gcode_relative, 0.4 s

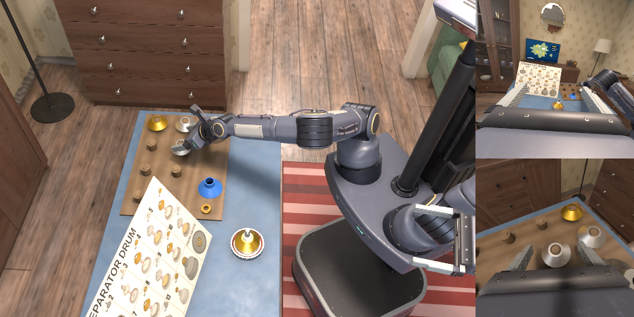R 583 -451 77, 49 -59 -64, -77 -64 0, 91. L 300 288 412, 77 -64 -7, -63 -77 8, 110. Base. Camera 816 534 1213, -25 -57 -78, -91 41 0

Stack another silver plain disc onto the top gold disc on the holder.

T1 G91 G1 X-0.3 Y-0.7 Z-3.7
